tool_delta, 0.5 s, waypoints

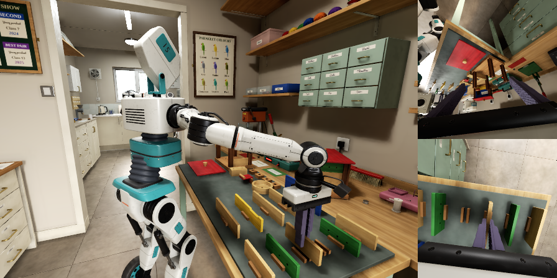R 269 397 473, 0 100 0, -94 0 -34, 8. L -131 146 1418, 66 68 -31, 42 0 91, 128. Base. Camera 1240, 0 20 98, 100 0 0

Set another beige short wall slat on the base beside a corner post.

R401480408500499479492 L500500500501500501500 B500500501
